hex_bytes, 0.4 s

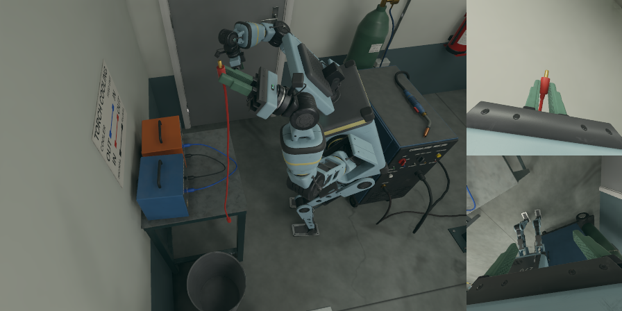R 36 918 1198, 30 95 -2, 3 1 100, 110. L -20 397 516, -89 -46 8, 9 -2 100, 17. Base. Camera 2049, -1 80 60, 100 1 0

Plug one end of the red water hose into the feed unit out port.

800800800800800800000800800800800800800FF0800800800
